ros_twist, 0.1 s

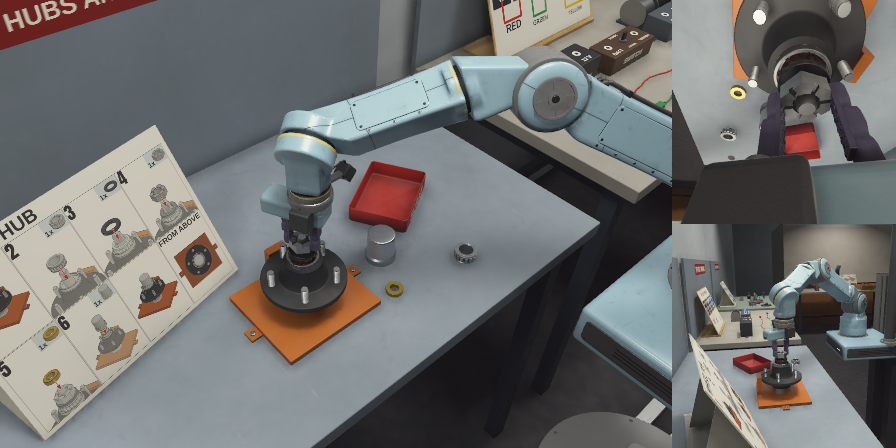R 507 512 1019, 0 0 -100, 89 46 0, 35. Base. Camera -83 948 1755, 56 -46 -69, -64 -77 0

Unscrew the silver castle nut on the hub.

twist: {linear: {x: 0.033, y: -0.022, z: 0.000}, angular: {x: 0.02, y: 0.00, z: 1.95}}
gripper: {position: 0.001}
cmd_vel: {linear: {x: 0.000, y: 0.000}, angular: {z: 0.00}}
